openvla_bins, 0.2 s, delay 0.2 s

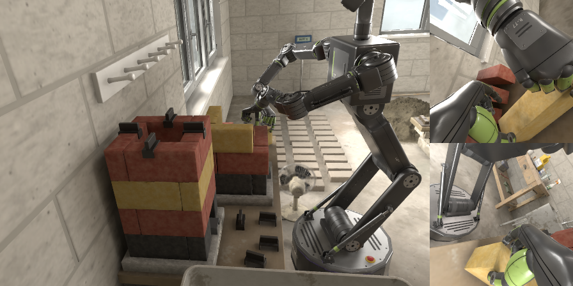R 283 -79 1752, -13 95 28, 58 30 -75, 32, tips 16 15 124, 16 78 126, 6 45 63, -10 43 56, -22 42 51. L 183 -85 1671, -15 94 30, 56 33 -76, 41, tips 15 -8 124, 15 -85 126, 6 -43 74, -10 -40 67, -22 -39 60. Base. Camera 813, -7 -89 -44

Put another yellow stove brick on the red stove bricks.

128 128 128 128 128 128 43 127 128 128 128 128 128 128 128 128 128 128 128 128 128 128 129 140 132 129 122 126 111 128 128 128 128 128 128 128 128 128 128 128 128 128 128 128 128 128 128
